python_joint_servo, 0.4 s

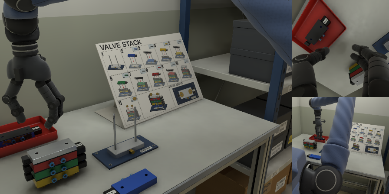R joints 135 8 -129 86 -62 45 -47, 825 14 105, 2 0 -100, -85 -52 -1, 66, tips 0 -45 176, 15 44 178, -15 44 178. Torso joints 412. Base. Camera 152 331 427, 61 -71 -36, -76 -65 0
arm.servo_j([2.358, 0.133, -2.257, 1.499, -1.074, 0.793, -0.823])
arm.gripper.move(0.066)
arm.move_thumb(0.000, -0.045, 0.176)
arm.move_index(0.015, 0.044, 0.178)
arm.move_middle(-0.015, 0.044, 0.178)
torso.move(0.412)
base.move(0.000, 0.000, 0.000)

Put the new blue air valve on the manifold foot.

arm.servo_j([2.483, 0.222, -2.237, 1.750, -1.002, 0.788, -1.393])
arm.move_middle(-0.015, 0.043, 0.178)
torso.move(0.413)
